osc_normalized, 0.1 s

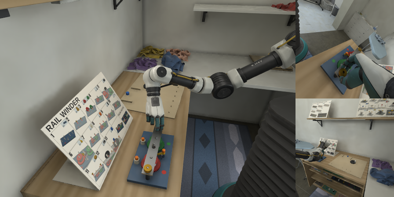R 560 -307 81, 0 0 -100, 24 97 0, 21, tips 14 29 124, 24 67 125, 6 64 125, -10 40 63, -21 39 56. Base. Camera 828 284 642, -29 -79 -54, -94 34 0

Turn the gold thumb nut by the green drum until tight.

[-0.008, 0.003, 0.002, 0.005, -0.003, -0.309, 0.88, 0.003, 0.021, -0.015, -0.005, -0.008, -0.007, -0.002, -0.014, -0.007, 0.000, 0.000, 0.000, 0.000, 0.000, 0.000, 0.000, 0.000, 0.000]
